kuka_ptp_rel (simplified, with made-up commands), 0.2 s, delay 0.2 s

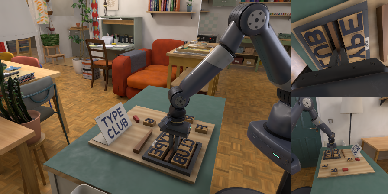R joints 8 51 87 0 42 -59, 523 -67 42, 0 0 -100, 77 -63 0, 11. Torso joints 507. Base. Camera 781 550 540, -20 -90 -39, -98 21 2

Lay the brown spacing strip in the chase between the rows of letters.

PTP_REL {A1 0.07, A2 -0.36, A3 -0.08, A4 0.00, A5 0.44, A6 -0.07}
GRIP(25.9)
